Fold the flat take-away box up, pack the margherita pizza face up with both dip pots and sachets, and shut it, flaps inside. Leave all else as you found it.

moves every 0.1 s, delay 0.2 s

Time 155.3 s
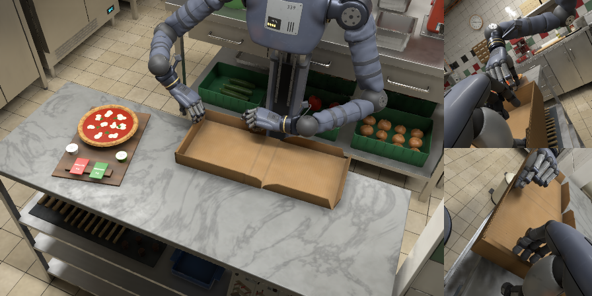C546 R479767550502600497591497459042t515518624i521576626m504574623r488577622l472579609e449737634 L532770542443575532575564483030t513484624i515422625m506457574r490460566l479461560e643755559

Lt504498500
Ri500499499
hold
Rm499516506 Lt505498500
hold
Lt506498501
L498498498
L498482490500498500500t506498501
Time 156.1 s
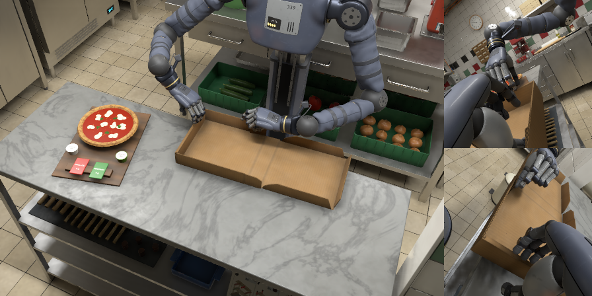C546 R479767550502600497591497459042t515518624i521576625m504574624r488577622l472579609e449737634 L532770542443575532575564483029t513484624i515422625m506457574r490460566l479461560e643755559

L498469479499496500500
Ri500500501 L497477463498494500500
L497492449497491500500t499501499
L496500444497490500500t497501499
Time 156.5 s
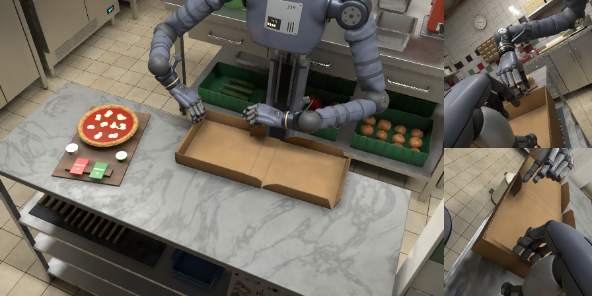C546 R479767550502600497591497459043t515518624i521576625m504575624r488577622l472579609e449737634 L531761536441576529575564484028t519482625i515422625m506457574r490460566l479461560e644753555

L496503443497490500500
L496503444497489500500t498501500
L497503444496489500500
L497503444496490500500t499501500
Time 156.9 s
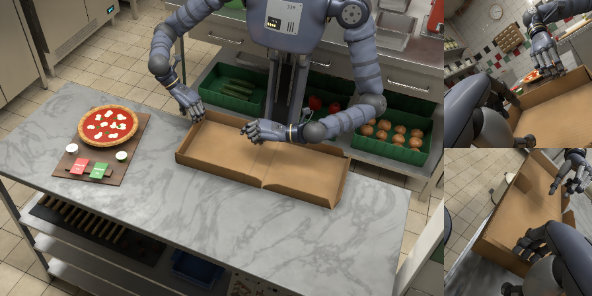C546 R479767550502600497591497459043t515518624i521576626m504575624r488577622l472579609e449737634 L530760512438576516577564493028t516483624i515422625m506457574r490460566l479461560e639752548

L496503444496490500500
L496503445496489500500
L496506448497490500500
Ri500500499 L497520468498494499500
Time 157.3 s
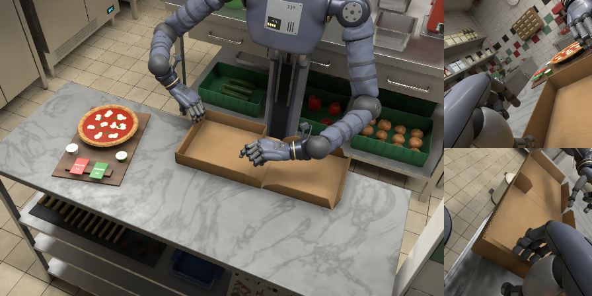C546 R479767550502600497591497459043t515518624i521576626m504575624r488577622l472579609e449737634 L529761487436577502577564501029t515484624i515422625m506457574r490460566l479461560e632750541

Rm498515506 L499532491
L503525508e505507512
Ri500501500 L505509519e515506515
L501503527e517507518
